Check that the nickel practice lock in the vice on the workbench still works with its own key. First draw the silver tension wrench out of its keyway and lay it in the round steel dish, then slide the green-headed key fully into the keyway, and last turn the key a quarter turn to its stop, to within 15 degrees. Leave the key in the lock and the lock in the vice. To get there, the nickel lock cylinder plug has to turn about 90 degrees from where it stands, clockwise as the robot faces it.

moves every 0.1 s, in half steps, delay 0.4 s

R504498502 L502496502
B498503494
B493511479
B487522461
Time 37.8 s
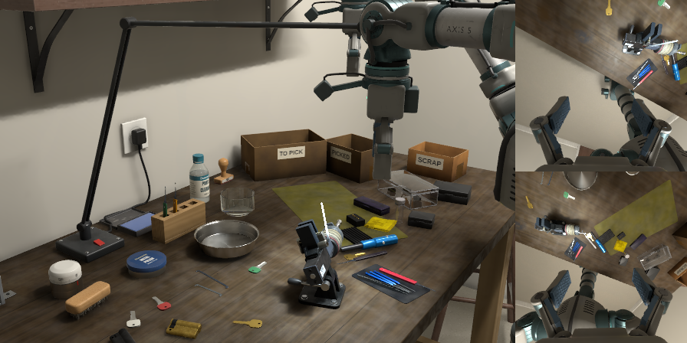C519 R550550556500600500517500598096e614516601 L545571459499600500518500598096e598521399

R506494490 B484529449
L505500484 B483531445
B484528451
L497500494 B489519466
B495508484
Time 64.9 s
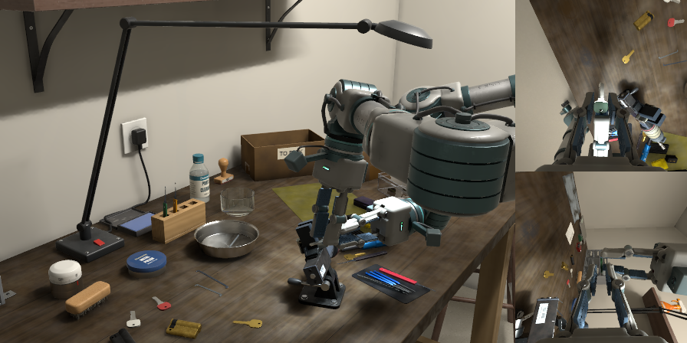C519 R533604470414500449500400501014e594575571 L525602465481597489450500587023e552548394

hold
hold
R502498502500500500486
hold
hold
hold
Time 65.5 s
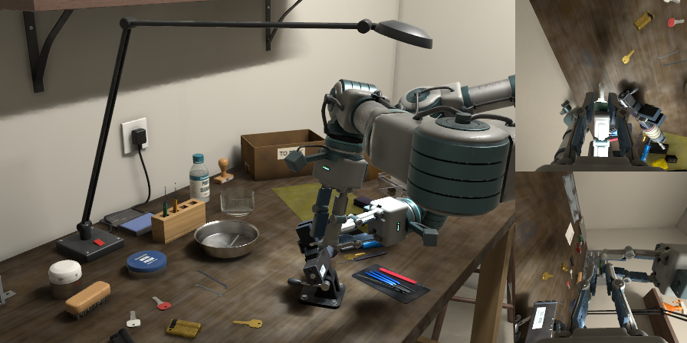C519 R532604470414500450500400500014e594575571 L525602465481597489450500587023e552548394

hold
hold
L502496502500500500517
hold
hold
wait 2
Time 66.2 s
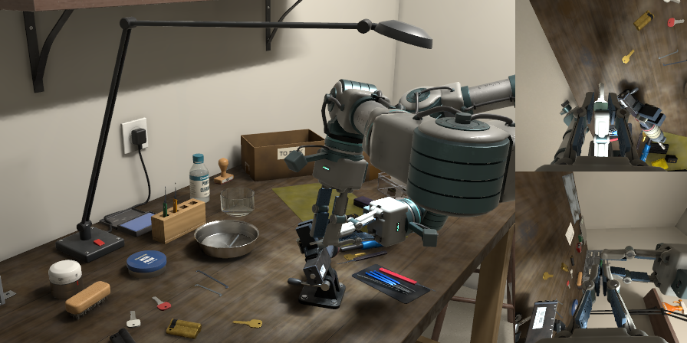C519 R532604470414500450500400500002e594575571 L525602465481597489450500587023e552548394

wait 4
L502496500
L498492498
L493486497
L487480497
R504496501 L477478497
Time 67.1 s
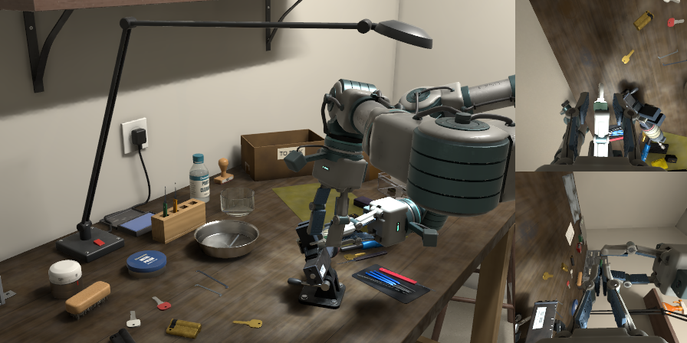C519 R532604470414500450500400500002e594575571 L525601465481598489450500587041e552548394

R507496503496502499500 L464478501
R507496505489506498500 L451480508
R512496508481510496500e505524495 L438482517
R518496511472514493500 L429486525
R521496514463518491500 L424488528
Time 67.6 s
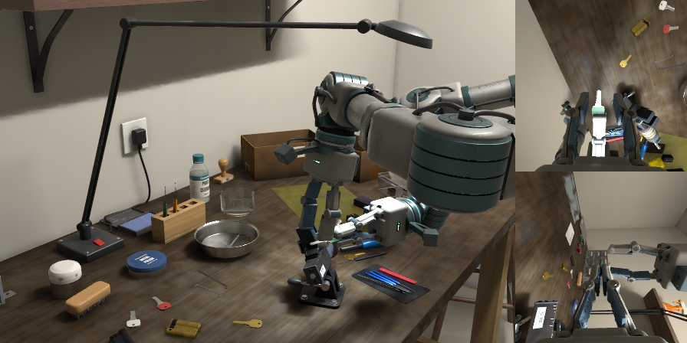C519 R533604470413500450499400501002e594575571 L519597464481598489450500587041e552546394

R524496516459522490500 L424488530e481490555
R524496518457524490500 L434488526e485492548
R526496517457524490500 L445488521
R524498516459522490500 L464492513
R524496516457524490500e522548477 L479494508
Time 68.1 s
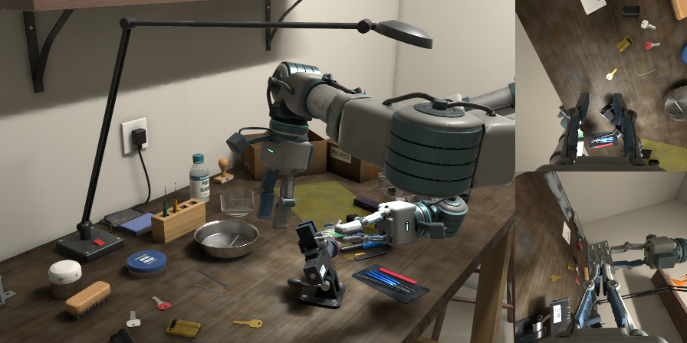C519 R536604473407496464493404528002e598587570 L499595470482598489450501587041e547545406

R524498518457524490500e521544475 L493496504
R524498518457524488500
R522498520457524488500
R522498520457522490500
R522498520459522490500
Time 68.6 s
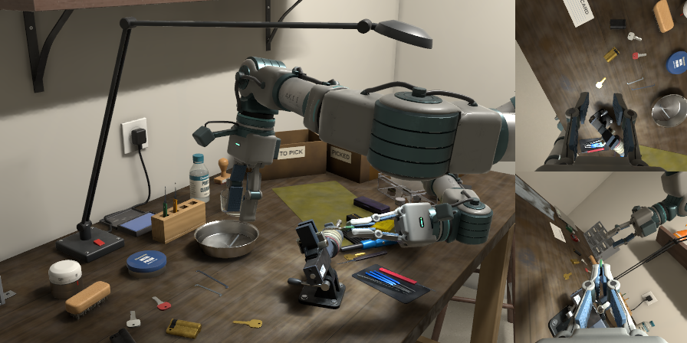C519 R542604478401496486494424565002e605601565 L490593472481598489450500587041e545544413

R522500520459524490500e523532471
R522500520459524490500e522530469
R522500520457524488500e525530470
R520500520457524488500e525528470
R520502520459524490500
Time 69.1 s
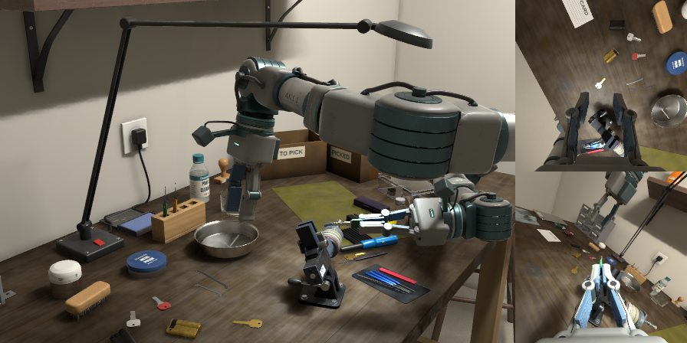C519 R547605484400507507503455589002e612612558 L490593472481597489450500587041e545544413

R520502520457522490500
R517502521457522488500
R513504522459524488500
R510506520459522490500e535526460
R506506517463520491500e539528459
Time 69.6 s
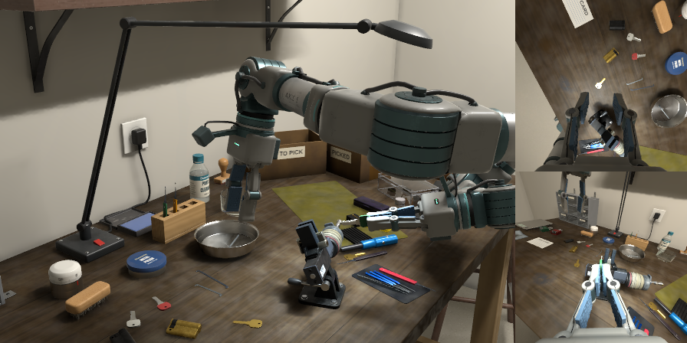C519 R552606489405524522520492598002e620620551 L490593472481597489450500587041e545544413

R503504516472516491500
R502502512480512494500
R501500506487508498500
hold
R502496502498500500500
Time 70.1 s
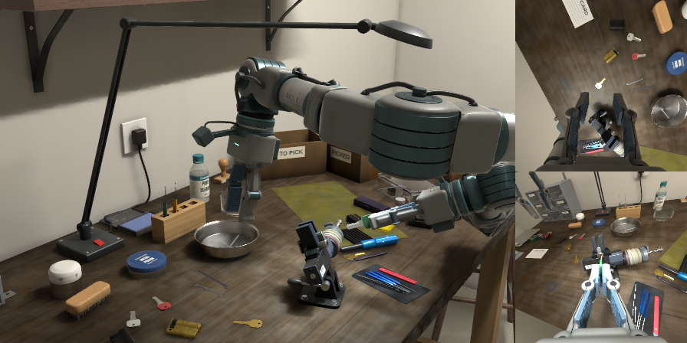C519 R553609494414543527539522589002e628626542 L490593472481597489450500587041e545544413

R502496502
hold
hold
R498502500
R494508499
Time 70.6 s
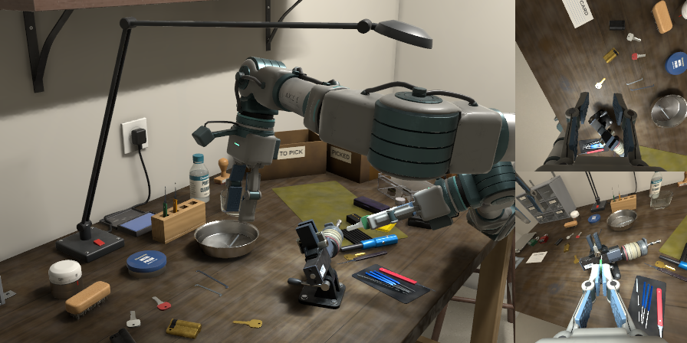C519 R553609495415546527542527587002e629627541 L490593472481597489450500587041e545544413

R487514497
R483518495
R483516497
R487510498
R494504499
R498500500
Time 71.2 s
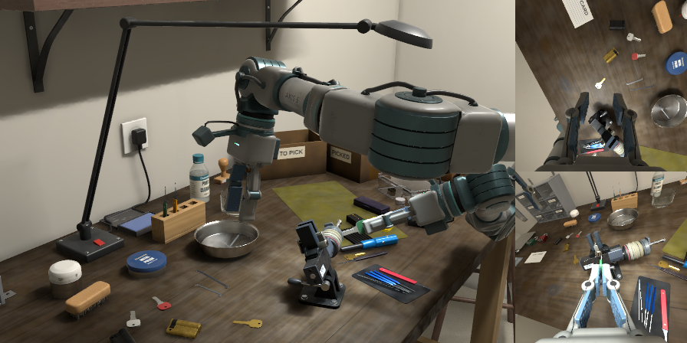C519 R550613494415545528543526587002e629627540 L490593472481597489450500587041e545544413

hold
hold
hold
R500498502502500500500
R498500502
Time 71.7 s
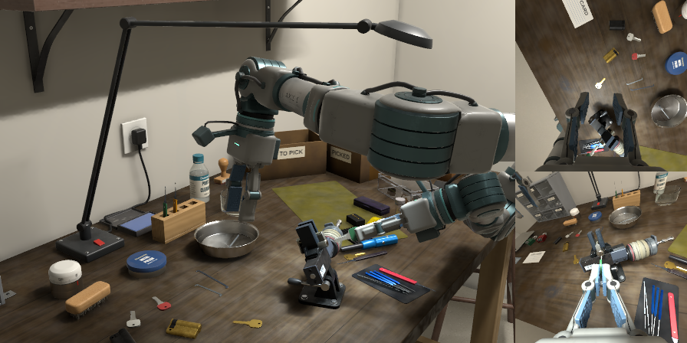C519 R547615494415545527542527587002e629627540 L490593472481597489450500587041e545544413

R495500503
R493502504500498502500
R493502506
R495502505
R496500503
R496498503
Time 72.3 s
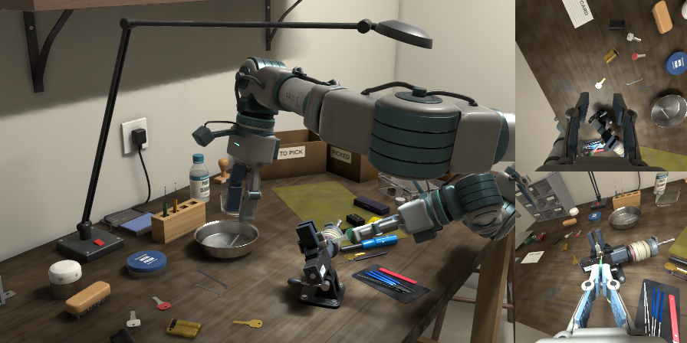C519 R545615494415545528542526587002e629626541 L490593472481597489450500587041e545544413

hold
hold
hold
hold
hold
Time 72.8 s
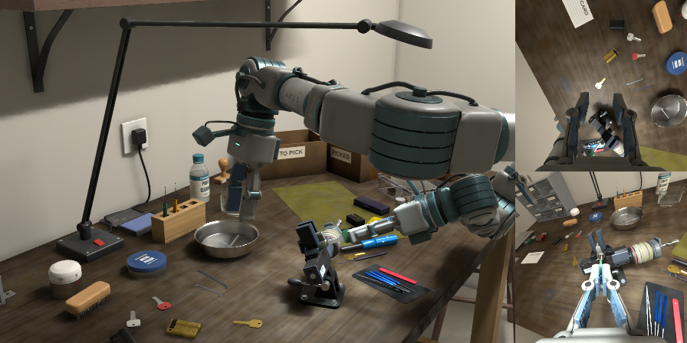C519 R544616495415545527541526587002e628626541 L490593472481597489450500587041e545544413

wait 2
R500498502
hold
R500498500
hold
R500498500
R500498500
